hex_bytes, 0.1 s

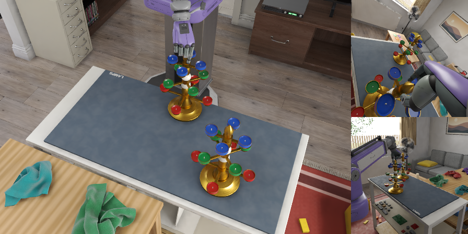R 47 854 1042, -1 100 2, 16 2 -99, 16, tips 15 22 122, 15 73 123, 6 34 81, -9 30 74, -18 31 65. Base. Camera 1163, 0 76 65, 100 0 0

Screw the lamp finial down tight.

8047FE7FF7FF802528D218008008008008008007FD80A8158018068127FE810817800800800
